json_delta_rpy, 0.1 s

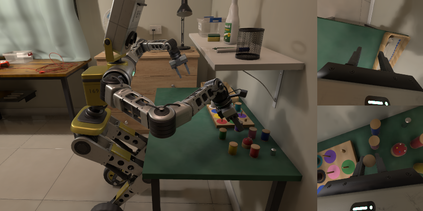R 577 -260 760, 57 -8 -82, -14 -99 0, 29. L 408 294 830, 42 -3 -91, 90 -6 42, 49. Base. Camera 246 -1012 1212, -1 91 -42, 100 0 -3

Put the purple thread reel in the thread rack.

{"right": {"position": {"x": 0.2, "y": 4.4, "z": 8.7}, "rotation": {"roll": 0.0, "pitch": 0.0, "yaw": 0.5}, "grip": 0.00}}
